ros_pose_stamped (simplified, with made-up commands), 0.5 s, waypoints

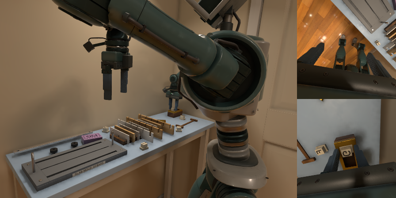R 254 -654 61, 0 1 -100, 87 -49 -1, 38. L 340 137 300, 0 0 -100, 0 -100 0, 110. Base. Camera 97 696 414, 24 -95 -21, -97 -25 4
right_pose: {position: {x: 0.2537, y: -0.6538, z: 0.0607}, orientation: {x: -0.864, y: -0.504, z: -0.001, w: 0.004}}
right_gripper: {position: 0.0377}
left_pose: {position: {x: 0.3400, y: 0.1375, z: 0.3001}, orientation: {x: 1.000, y: 0.001, z: 0.002, w: 0.002}}
left_gripper: {position: 0.1100}
base: {forward: 0.0000, left: 0.0000, turn_left: 0.000}

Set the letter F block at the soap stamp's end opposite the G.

right_pose: {position: {x: 0.2253, y: -0.6378, z: 0.0944}, orientation: {x: -0.857, y: -0.516, z: -0.012, w: 0.008}}
